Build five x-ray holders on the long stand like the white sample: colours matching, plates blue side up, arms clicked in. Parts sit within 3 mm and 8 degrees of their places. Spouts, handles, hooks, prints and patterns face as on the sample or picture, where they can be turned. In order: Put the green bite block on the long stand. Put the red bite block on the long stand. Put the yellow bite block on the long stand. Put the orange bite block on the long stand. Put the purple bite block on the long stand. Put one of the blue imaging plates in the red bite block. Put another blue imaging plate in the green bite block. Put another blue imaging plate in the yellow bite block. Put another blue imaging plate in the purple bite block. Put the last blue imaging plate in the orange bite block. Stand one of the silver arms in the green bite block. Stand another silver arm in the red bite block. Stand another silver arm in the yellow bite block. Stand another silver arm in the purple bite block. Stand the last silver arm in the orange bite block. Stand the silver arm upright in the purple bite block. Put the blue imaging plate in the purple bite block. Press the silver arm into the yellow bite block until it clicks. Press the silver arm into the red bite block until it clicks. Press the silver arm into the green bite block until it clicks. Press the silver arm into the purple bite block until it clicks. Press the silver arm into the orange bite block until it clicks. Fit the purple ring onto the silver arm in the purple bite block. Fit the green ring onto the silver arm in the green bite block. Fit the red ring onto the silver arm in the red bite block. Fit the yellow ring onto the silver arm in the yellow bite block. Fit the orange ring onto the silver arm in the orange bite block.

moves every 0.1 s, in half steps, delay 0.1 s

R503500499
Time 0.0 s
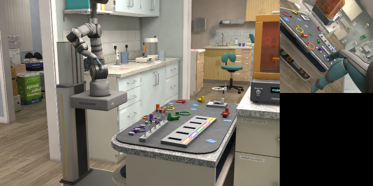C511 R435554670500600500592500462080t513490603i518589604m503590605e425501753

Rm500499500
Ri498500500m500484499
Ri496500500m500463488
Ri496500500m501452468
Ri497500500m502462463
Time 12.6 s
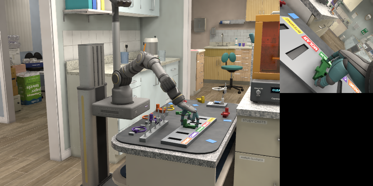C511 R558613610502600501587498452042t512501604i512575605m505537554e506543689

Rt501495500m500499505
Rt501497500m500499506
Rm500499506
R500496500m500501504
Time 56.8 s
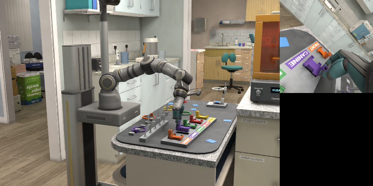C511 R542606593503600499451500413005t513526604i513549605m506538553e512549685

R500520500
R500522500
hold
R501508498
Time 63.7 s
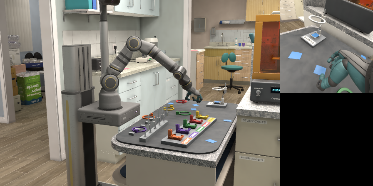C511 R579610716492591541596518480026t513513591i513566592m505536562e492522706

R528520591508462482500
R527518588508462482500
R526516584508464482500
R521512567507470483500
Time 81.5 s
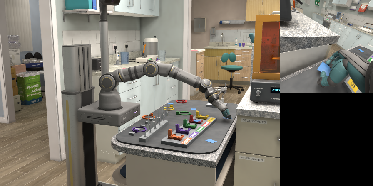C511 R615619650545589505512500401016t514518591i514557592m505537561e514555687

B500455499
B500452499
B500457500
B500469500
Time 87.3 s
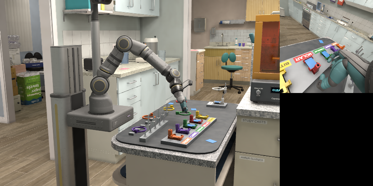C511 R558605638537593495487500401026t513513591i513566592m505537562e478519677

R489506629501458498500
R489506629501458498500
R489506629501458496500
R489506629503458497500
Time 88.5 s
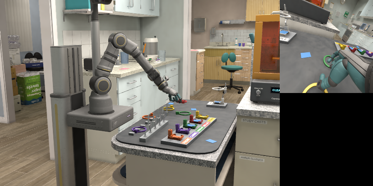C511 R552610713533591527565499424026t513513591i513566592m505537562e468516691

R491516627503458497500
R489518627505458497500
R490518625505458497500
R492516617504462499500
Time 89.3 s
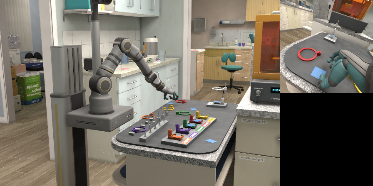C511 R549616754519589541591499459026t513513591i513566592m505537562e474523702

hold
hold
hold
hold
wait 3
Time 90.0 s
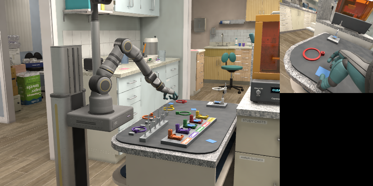C511 R549616755518589542592500461026t513513591i513566592m505537562e474523702

R501514496500498500500
R501530496499496502500
R501538498499494502500
R501532498
R501518498
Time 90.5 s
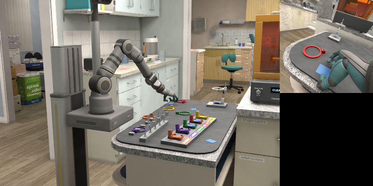C511 R549621755517589542593500463026t513513591i513566592m505537562e476525704

hold
hold
hold
R500500500
Ri499500500
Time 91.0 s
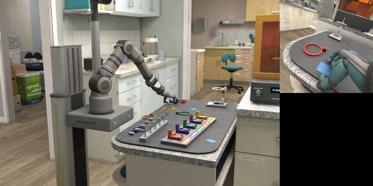C511 R549622755516589542593500464026t513513591i513566592m505537562e476526704

hold
Rt501500500
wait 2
Rt501505500i501495500
hold
Rt500504500
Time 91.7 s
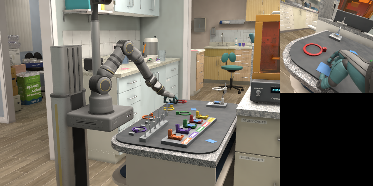C511 R549622755517589542593500464025t514513590i513566591m505537562e476526704

Ri501495500
Ri500496500
Rt500499500
Rt499500500i500498500m500500499
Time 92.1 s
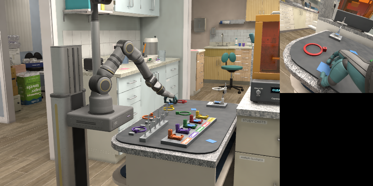C511 R549622755516589542593500464018t514517590i514560591m505537562e476526704

Rt500503499i501496499m500500497
Ri501496499
Rt500504499m500500497
R501498498i500496499m500500497
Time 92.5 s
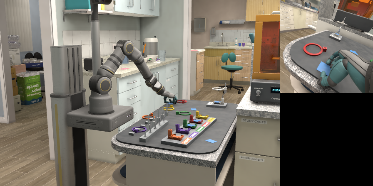C511 R549622755516589542593500464016t514519590i515557591m505537559e476526704

hold
Rt500501500m500500497
Ri500498500m500500499
hold
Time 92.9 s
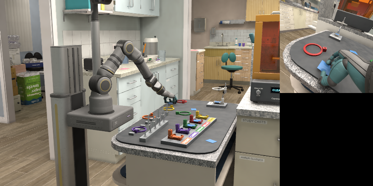C511 R549622755516589542593500464014t514520591i514556591m505537556e476526704

Rm500500501
R501494498t499500499i500499499m500500502
R501488498t499499500
R501480498m500500502
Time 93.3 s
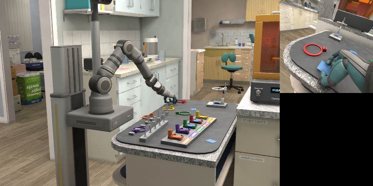C511 R549621755516589542593500464015t514519590i514557592m505537558e476525704

R499478497i500499500m500500502
R499482497i500498500
Rt500501499
R501494498t500502499
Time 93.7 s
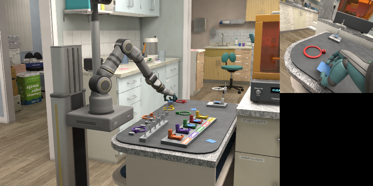C511 R549618755516589542593500464016t513518591i514557592m505537560e475524702

hold
Rt500501500
hold
R504494489500504500500
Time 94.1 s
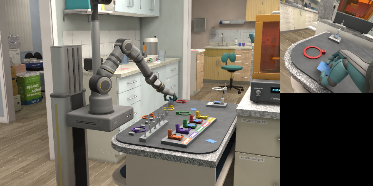C511 R549618755516589542593500464015t514519591i514557592m505537560e475524702

R507484471500512500500i500499499m500500501
R515476446497524501500t500500499
R522470423497534501500
R527468408497542501500
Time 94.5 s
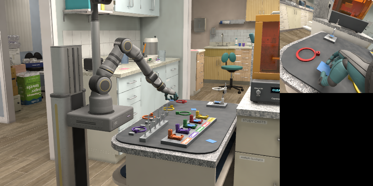C511 R551614747521590539588500452016t514519590i514557592m505537561e474522699

R530468398497546501500
R528470398497548503500t500501500i500497499
R530472398497546503500t500502500m500500499
R530476398497546503500m500500498
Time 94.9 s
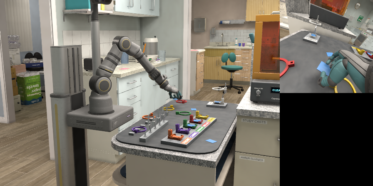C511 R557609729530591530571500429015t514519591i514557592m505537561e473519695

R531478396497546501500
R530478398497548501500t500501499e507500492
R530480398497548503500t500500499
R530480398499546504500i500498500
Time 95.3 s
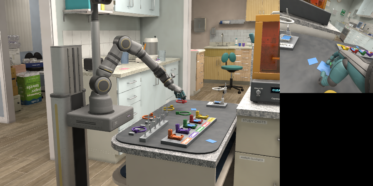C511 R563605710536591519547500412015t514519591i514557592m505537559e474519692

R531482396499546504500m500500501
R530484398499546502500
R532486399499546504500i500499499m500500502
R532486399499546504500
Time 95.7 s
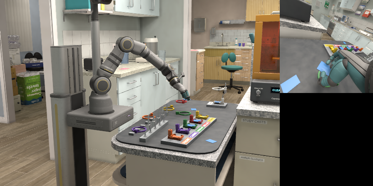C511 R568602692538592508519500402015t514519590i514557592m505537560e479521690

R532488397499548504500
R532490397499548502500
R531494396499546502500i500498499
R532496399499546502500
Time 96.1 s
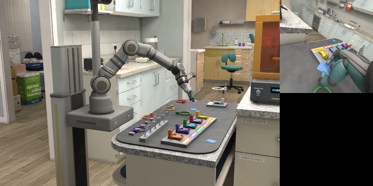C511 R574601673536593497490500401015t514519590i514557592m505537561e487527687

R532498399499546504500t500501500m500500499
R532498399501546503500i500497499
R531500401501544503500
R524514417501536503500m500500499
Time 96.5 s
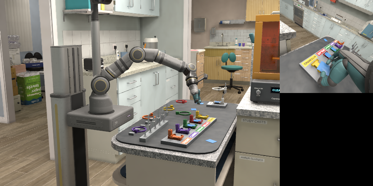C511 R580600654532594487462500408015t514519591i514557591m505537560e497538682

R514542448500522500500i500498500
R507560477500510500500e523544499
R502564494m500500501
R501548498t499500499i500499499
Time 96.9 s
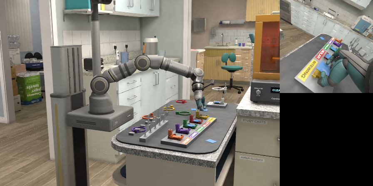C511 R582610648530594484452500412015t514519591i514557592m505537559e502547680

R498526499
hold
Rm500500501
Rt501501500i501497499
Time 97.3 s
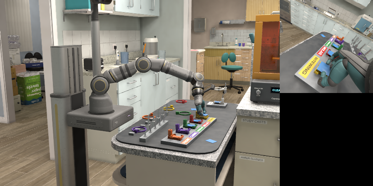C511 R582613648530594484452500412016t513518590i514557592m505537560e503548680

Rt501502500i501496499m500500499
Rt501503500m500500497
Rt500502499i500497499
Ri500498499
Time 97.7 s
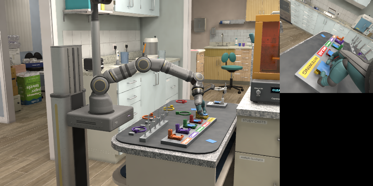C511 R582613648530594484452500412015t514519591i515556591m505537559e503548680

Rt500501499
Rt499500500i500499500m500500501
hold
Rm500500502
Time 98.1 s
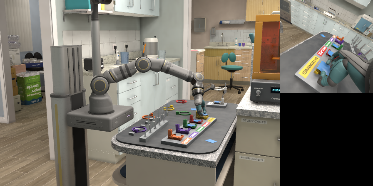C511 R582613648530594484452500412015t514519591i514557592m505537559e503548680

hold
R498500499
R496504501500498500500t500500499m500500501
R493510502
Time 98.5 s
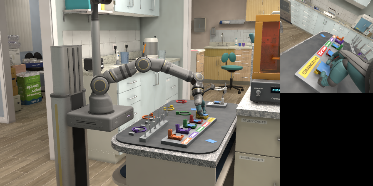C511 R582613648530594484453500412015t514519591i514557592m505537560e503548680

R494514500500498500500m500500501
R496516499
Ri500499499
hold
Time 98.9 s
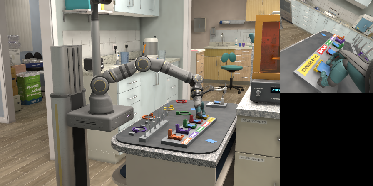C511 R581616648530594484453500412016t514518590i514557592m505537561e502548680

Rm500500501
Rt500501500i500498500
Rt500502500i500497499m500500499
Ri500498500
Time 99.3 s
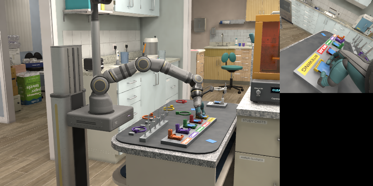C511 R581616648530594484453500412015t514519591i514556592m506537561e502548680

Rt500500499i500499500m500500499
Rt500499500i500501500m500500501
Rt500497500i500502500
Rt500497500i500503499
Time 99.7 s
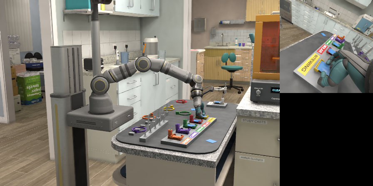C511 R581616648530594484453500412016t514518590i514557592m506537560e502548680

Rt499496500i499503500
Rt499495500i499507500
Ri499507500m500500501
R501500498t500498500m500500502
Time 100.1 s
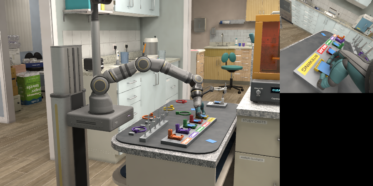C511 R581616648530594484453500412023t513514590i514562591m506537561e502548680

hold
R501496498m499500502
R498478499500498500500
R499458504500496500500
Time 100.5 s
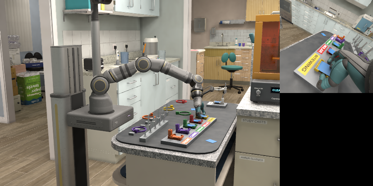C511 R581615648530594484454500411026t513512590i513566591m505537563e502547680

R498452518500484500500
R498460533500468500500m500500499
R496470545500458500500
R497474549501454503500
